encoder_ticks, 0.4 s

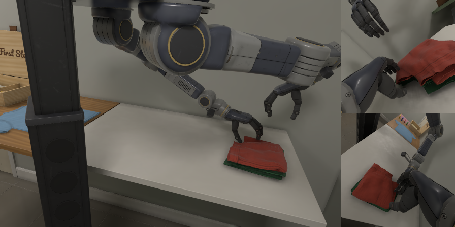R joints 5 85 -79 18 109 -104 -114, 591 -106 185, 3 -5 -100, -64 76 -6, 60, tips 15 10 124, 21 84 125, 4 84 126, -13 85 122, -28 87 109. L joints 33 64 -113 72 62 3 6, 576 -3 39, 30 -36 -88, -57 68 -47, 58, tips 15 -10 125, 21 -83 125, 4 -83 125, -12 -84 121, -27 -86 109. Torso joints 589. Base. Camera -119 -584 462, 45 81 -37, 89 -46 7
2109,3020,1147,2256,3284,864,754,60,15,10,124,21,84,125,4,84,126,-13,85,122,-28,87,109,2426,2774,764,2871,2758,2079,2121,58,15,-10,125,21,-83,125,4,-83,125,-12,-84,121,-27,-86,109,589,0,0,2048

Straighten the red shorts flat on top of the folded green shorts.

2108,3020,1147,2255,3284,864,754,59,15,9,124,21,84,125,4,84,126,-13,85,122,-28,87,109,2424,2777,760,2869,2760,2083,2125,42,15,-18,125,21,-74,125,4,-75,125,-12,-75,121,-27,-76,109,589,0,0,2048
